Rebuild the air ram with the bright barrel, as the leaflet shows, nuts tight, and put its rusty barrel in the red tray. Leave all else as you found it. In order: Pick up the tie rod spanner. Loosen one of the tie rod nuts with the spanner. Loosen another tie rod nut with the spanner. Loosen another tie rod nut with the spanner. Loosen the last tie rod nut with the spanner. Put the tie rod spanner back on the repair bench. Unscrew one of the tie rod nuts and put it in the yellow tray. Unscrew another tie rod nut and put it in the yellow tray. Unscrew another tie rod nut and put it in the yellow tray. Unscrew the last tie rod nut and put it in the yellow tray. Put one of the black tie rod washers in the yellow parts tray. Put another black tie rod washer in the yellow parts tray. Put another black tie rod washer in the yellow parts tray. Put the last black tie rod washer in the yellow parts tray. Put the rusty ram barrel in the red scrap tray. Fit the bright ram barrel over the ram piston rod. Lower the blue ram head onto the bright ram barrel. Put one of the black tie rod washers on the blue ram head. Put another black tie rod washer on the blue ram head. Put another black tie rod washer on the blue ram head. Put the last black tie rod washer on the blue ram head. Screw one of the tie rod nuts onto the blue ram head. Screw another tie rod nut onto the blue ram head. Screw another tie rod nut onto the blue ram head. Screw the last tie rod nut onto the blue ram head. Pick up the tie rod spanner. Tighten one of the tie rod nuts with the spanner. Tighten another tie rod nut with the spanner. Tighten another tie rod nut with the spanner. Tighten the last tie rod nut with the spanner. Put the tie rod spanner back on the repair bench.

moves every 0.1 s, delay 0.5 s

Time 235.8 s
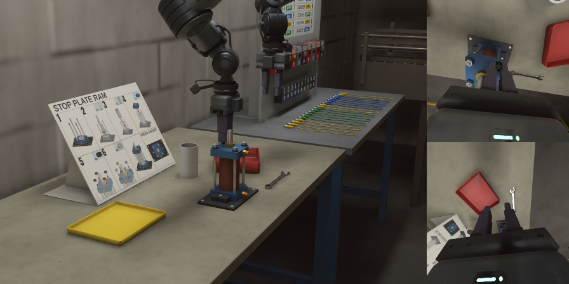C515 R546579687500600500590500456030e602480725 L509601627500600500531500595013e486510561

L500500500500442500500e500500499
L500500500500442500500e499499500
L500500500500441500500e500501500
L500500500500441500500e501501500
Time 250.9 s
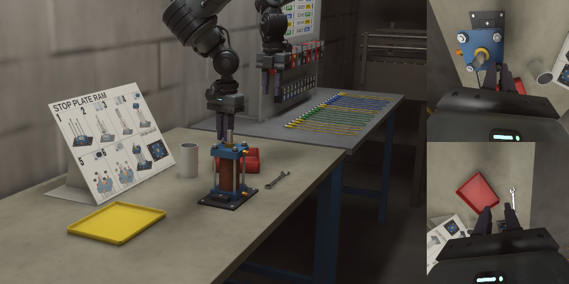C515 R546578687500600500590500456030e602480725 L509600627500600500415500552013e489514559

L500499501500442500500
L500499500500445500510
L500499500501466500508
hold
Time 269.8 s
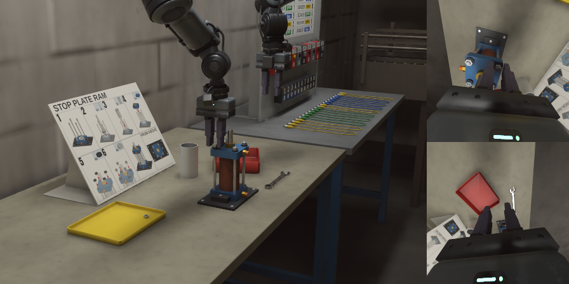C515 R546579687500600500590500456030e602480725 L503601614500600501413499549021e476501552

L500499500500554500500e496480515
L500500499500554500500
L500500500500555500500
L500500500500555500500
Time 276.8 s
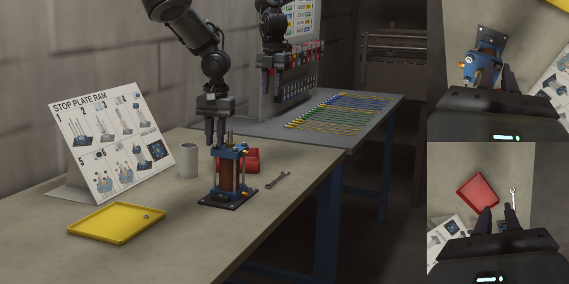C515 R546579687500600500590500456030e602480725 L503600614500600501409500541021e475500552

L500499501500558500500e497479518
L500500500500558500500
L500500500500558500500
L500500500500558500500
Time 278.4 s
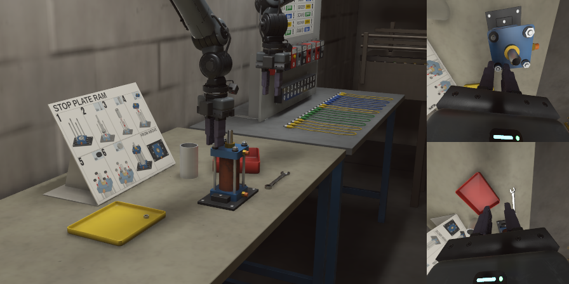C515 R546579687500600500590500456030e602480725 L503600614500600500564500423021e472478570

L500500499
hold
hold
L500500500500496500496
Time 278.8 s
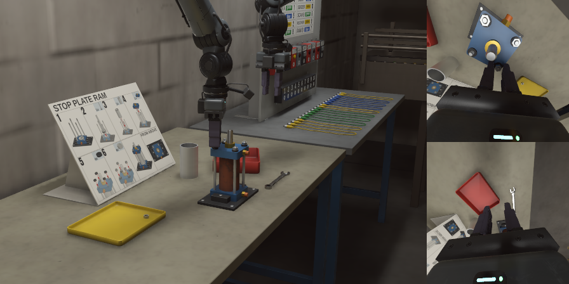C515 R546579687500600500590500456030e602480725 L503600614500600500482500402021e474472577

L500500500500475500500
L501500501500453499500e491525473
L500500500500443499500
L500500501500441500500
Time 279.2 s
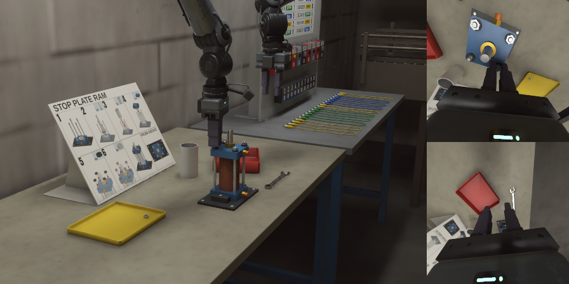C515 R546579687500600500590500456030e602480725 L503600614500600500472500404013e475471578

L500500501500442500500
L500500501501442500500
L500500501501441500500
L500500501501441500500
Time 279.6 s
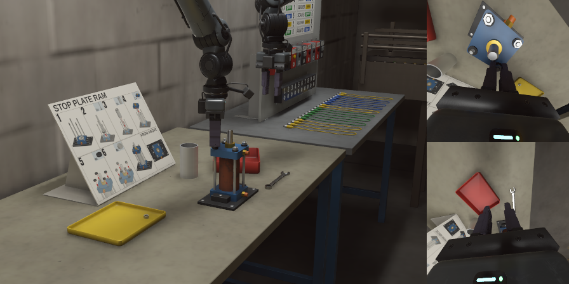C515 R546579687500600500590500456030e602480725 L503600614500600500509500400013e473477572

L500500501501442500500
L500500501500442500500
L500500501500442500500
L500500501501442500500e504513489
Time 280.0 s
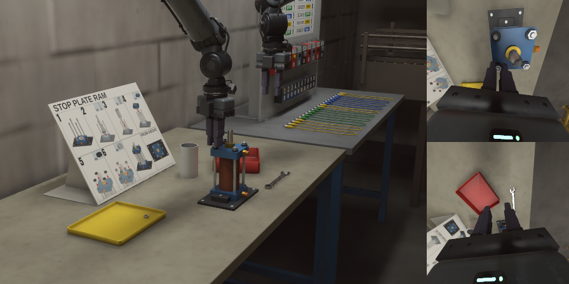C515 R546579687500600500590500456030e602480725 L503600614500600500584500445013e472486563

L500500501501441500500
L499500501500441500500
L499500501500442500500
L499500501501442500500
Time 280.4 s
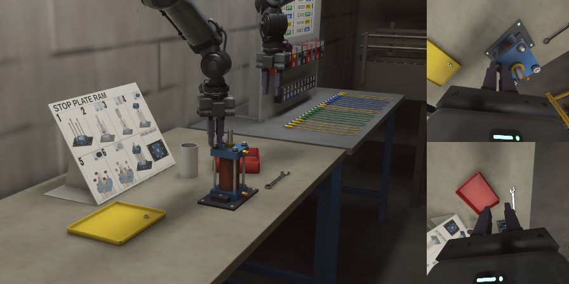C515 R546579687500600500590500456030e602480725 L503600614500600500595500532013e474495556

L499500501501442500500
L499500500500442500500e509513493
L499500500500441500500
L499500500500441500500e507509495
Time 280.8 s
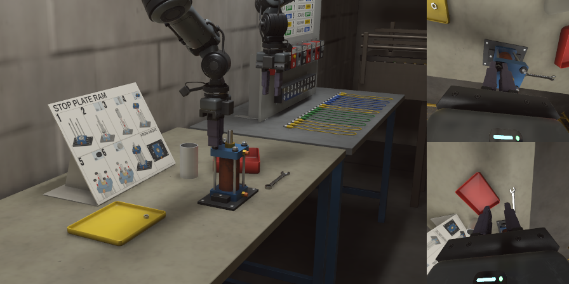C515 R546579687500600500590500456030e602480725 L503600614500600500534500594013e477502551

L499500500500442500500e501501499
L500500500500442500500e497497501
L500500500500442500500e500501500
L500500500500441500500e500501499
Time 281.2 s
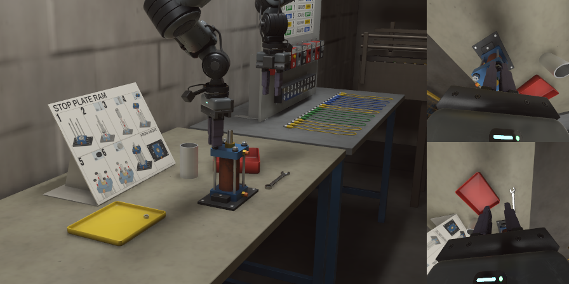C515 R546579687500600500590500456030e602480725 L503600614500600500448500586013e481509547

L500500500500441500500e499499500
L500500500500442500500e500500499
L500500500500442500500
L500500500500446500510
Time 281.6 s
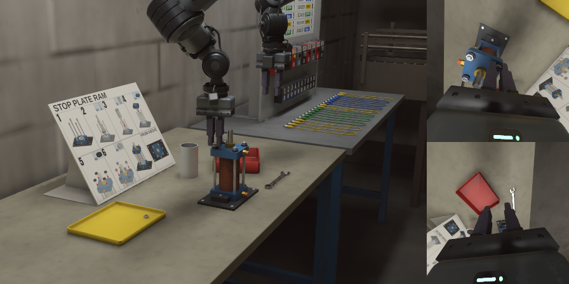C515 R546579687500600500590500456030e602480725 L503600614500600500401500513013e482511547

L500500500501466500508
L500500500501488500500
hold
hold
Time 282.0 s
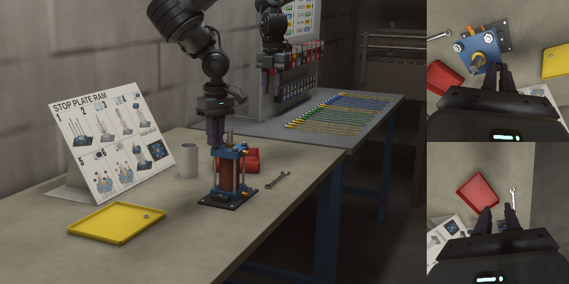C515 R546578687500600500590500456030e602480725 L503600614500600500428500430013e482511546

hold
hold
hold
L500499500500525500500e493491505
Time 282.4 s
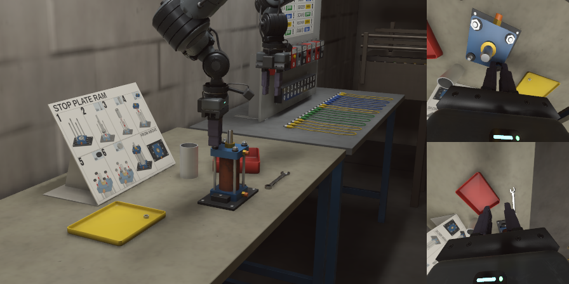C515 R546579687500600500590500456030e602480725 L503600614500600500473500404017e485515544

L500500500499550500500
L500500501500558500500
L501500500500558500500
L500500499500558500500e488484509
L500500500500559500500
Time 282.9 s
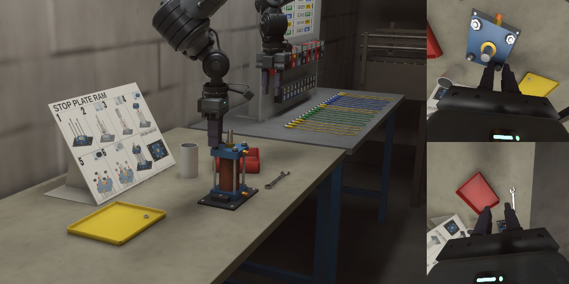C515 R546579687500600500590500456030e602480725 L503600614500600500468500405021e485515544

L500499500500559500500
L500500500500558500500
L500500501500558500500e492482512
L500500500500558500500
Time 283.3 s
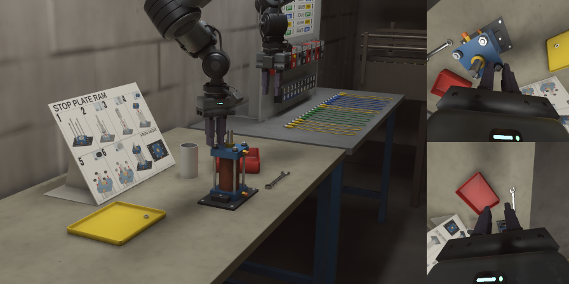C515 R546579687500600500590500456030e602480725 L503600614500600500407500464021e481509547

L500499500500558500500
L500500500500559500500
L500500500500559500500e495480516
L500500500500558500500
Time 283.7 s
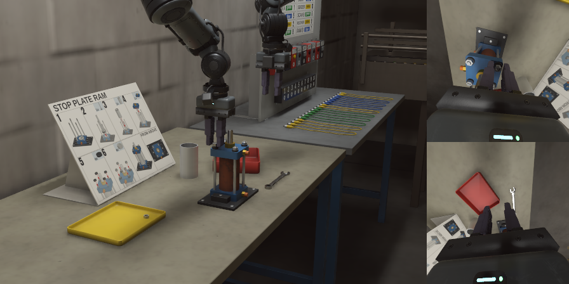C515 R546579687500600500590500456030e602480726 L503600614500600500414500551021e476502551

L500499500500558500500
L500500500500558500500
L500500500500558500500e500478519
L500499500500558500500
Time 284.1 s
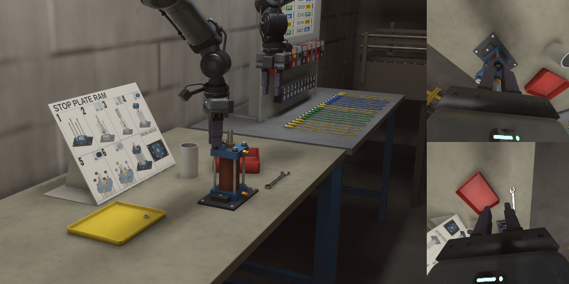C515 R546579687500600500590500456030e602480725 L503600614500600500487500599021e473494557

L500499500500558500500e501482515
L500500500500558500500e501493507
L500500500500559500500e500497502
L500500500500559500500e500499500
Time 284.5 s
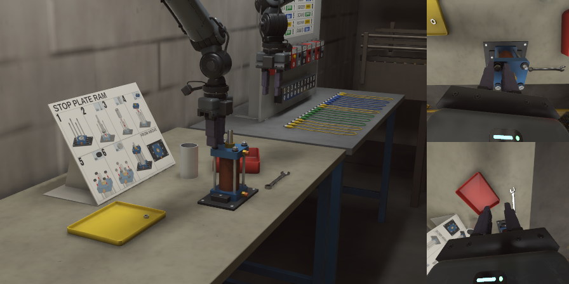C515 R546579687500600500590500456030e602480725 L503600614500600500569500572021e472486564

L500500500500558500500e500500500
L500500500500558500500e500502499
L500500500500558500500e500495503
L500500500500559500500
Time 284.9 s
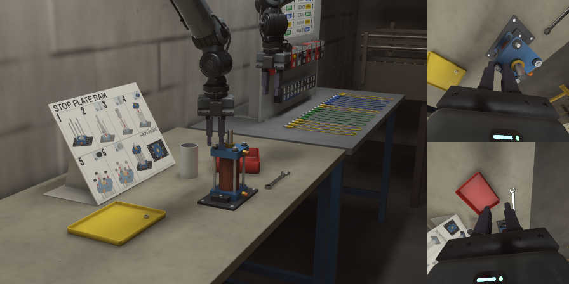C515 R546579687500600500590500456030e602480725 L503600614500600500600500491021e472478570

L500500501500559500500
L500500500500554500488
L500500499500533500500
hold
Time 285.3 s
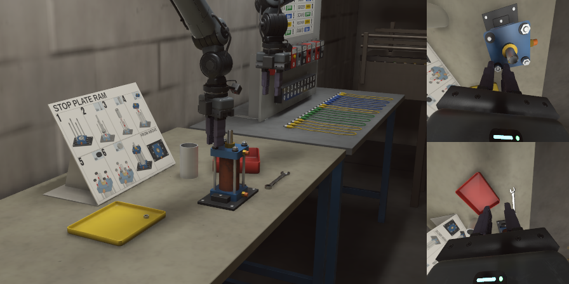C515 R546579687500600500590500456030e602480725 L503600614500600500555500417021e472478570

L500500501500501500500
hold
hold
L499499500500496500496
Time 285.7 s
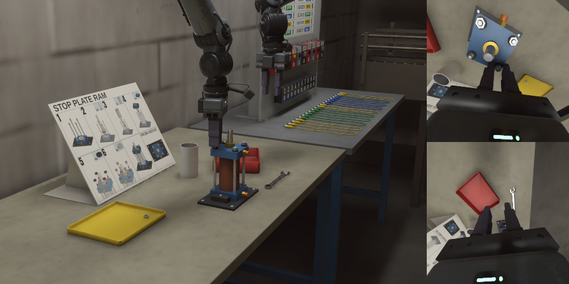C515 R546579687500600500590500456030e602480725 L503600614500600500476500403021e475471578

L500499501500477500500e494514485
L500499501500456500500e490525472
L500499501500447499500e492532468
L500499500500446499500e495530470
L500499500501446500500
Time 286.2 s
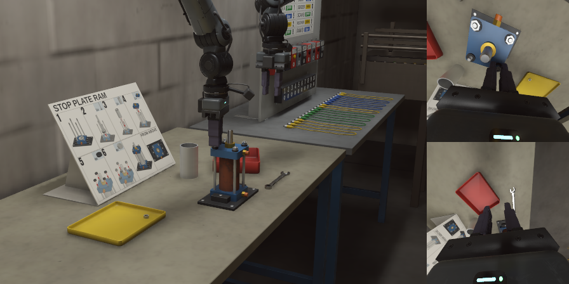C515 R546579687500600500590500456030e602480725 L503600614500600500473500404013e475470579

L500499500500446500500
L500499500500446500500
L500500500500446500500
L500500500500446500500
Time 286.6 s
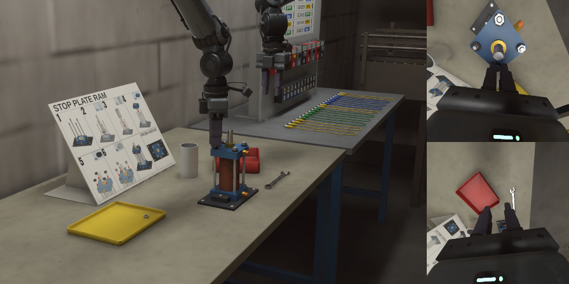C515 R546579687500600500590500456030e602480725 L503600614500600500528500404013e472480569

L500500500500446500500
L500500500500447500500e504514489
L500500500501447500500e503510491
L500500500500446500500
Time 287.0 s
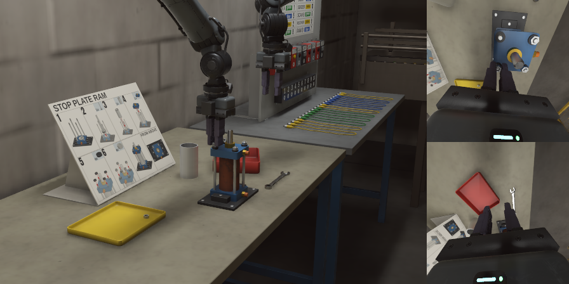C515 R546578687500600500590500456030e602480726 L503600614500600500590500456013e472490560

L500499500500446500500
L501499500500446500500
L501500500500446500500
L501500500501446500500
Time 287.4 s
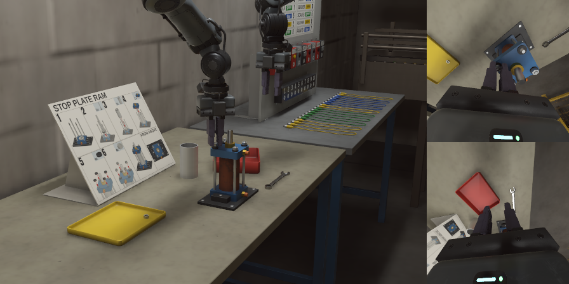C515 R546579687500600500590500456030e602480725 L503600614500600500593500536013e474497555

L501499500501446500500
L501500500500446499500e504507496
L501500500500446499500e501502499
L501500501500446500500e500500500
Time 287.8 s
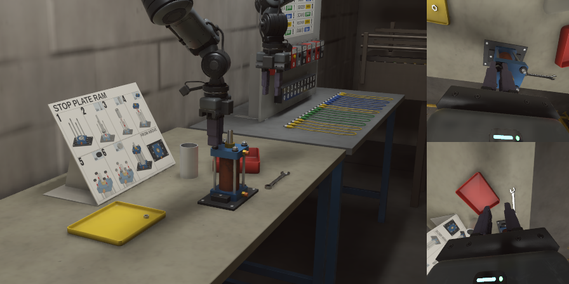C515 R546579687500600500590500456030e602480725 L503600614500600500536500593013e477503551

L501500501500446500500e499498501
L500500501500446500500e499498500
L500500501500445500500e500501499
L500499501501445500500e499499499
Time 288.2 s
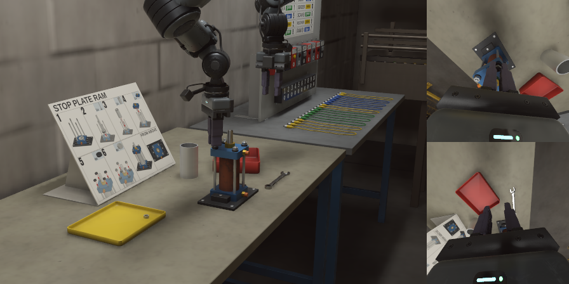C515 R546579687500600500590500456030e602480725 L503600614500600500455500589013e480509548

L500499501501448500500e500501498
L500498500500458500500e499498500
L500497500500469500500e498497501
L500497501500483500500
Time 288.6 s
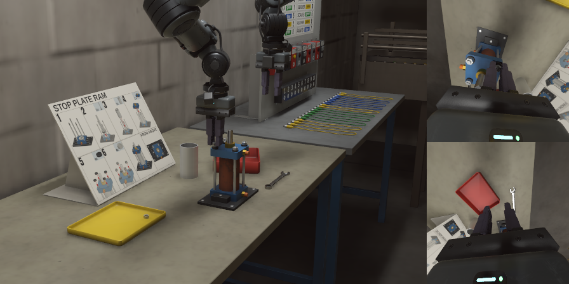C515 R546579687500600500590500456030e602480725 L503600614500600500404500528013e480508548

L500499500
hold
hold
L499490500e494492502
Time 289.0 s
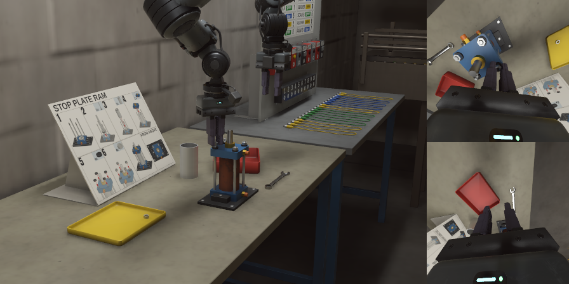C515 R546579687500600500590500456030e602480725 L503599614500600500411500454013e480508548

L498481499500502500500e490487501
L494486494500509500500
L489496488500518500500
L481504481500531500500
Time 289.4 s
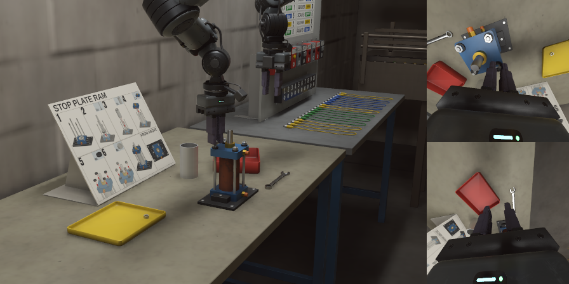C515 R546579687500600500590500456030e602480725 L503599614500600500419500441013e480508548

L473510475500542500500
L471518471500548500500e488485477
L471522472500550500500
L471524473500551500500
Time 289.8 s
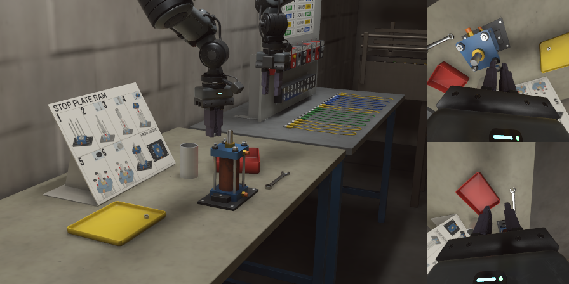C515 R546579687500600500590500456030e602480725 L501593612500600500414500450013e477504547

L472526472500551500500
L472526472500552500500e494488492
L472526473500552500500e495488497
L471525474501551500500e496491499
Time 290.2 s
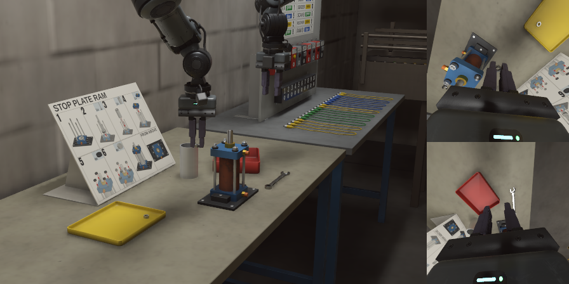C515 R546579687500600500590500456030e602480725 L490599601500600500401500512013e472499538

L472526473500551500500
L472525473500551501500
L473524475501549500500
L474522476501546500500e504509497
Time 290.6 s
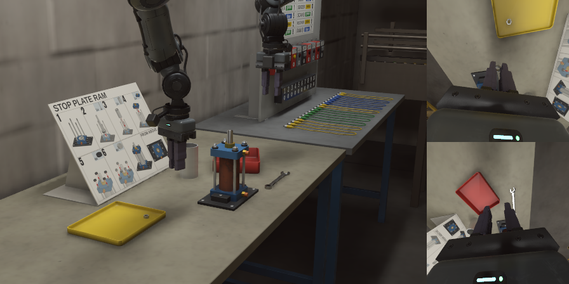C515 R546579687500600500590500456030e602480726 L477611589500600500439500579013e469494532

L477521478500542500500e508517491
L485522482500531501500e510520494
L492522491500517501500e512520501
L497520498500507500500e512519504
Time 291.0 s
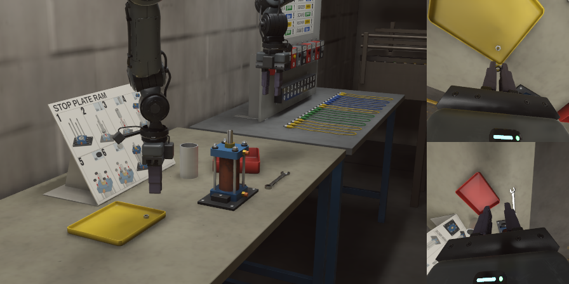C515 R546579687500600500590500456030e602480725 L465622577500600500512500599013e468491533

L500516500500502500510e510516505
L500509499500501501509
hold
hold
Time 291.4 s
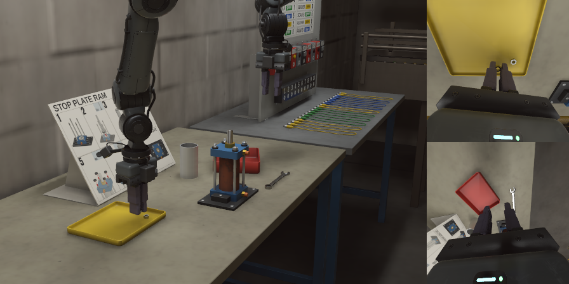C515 R546578687500600500590500456030e602480725 L456632568500600500561500579013e471497532

hold
hold
hold
hold
